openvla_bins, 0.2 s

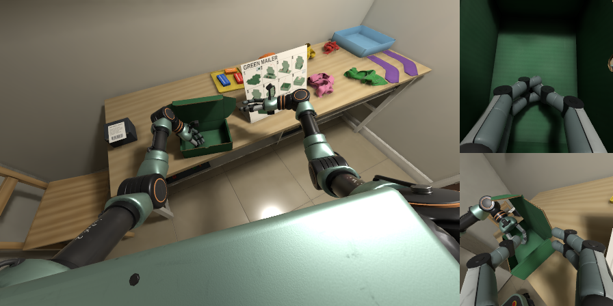R 67 -213 716, -94 1 34, 29 -51 81, 49, tips 0 -33 145, 12 32 147, -12 33 146. L -150 -58 804, 49 35 80, 21 84 -50, 0, tips 0 3 143, 12 0 145, -12 4 139. Base. Camera 671, 0 -53 -85

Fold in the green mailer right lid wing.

126 135 143 170 129 116 100 128 128 128 128 128 128 128 128 128 128 128 128 128 128 128 0 128 128 128 128 128 128 128 128 128 128 128 128
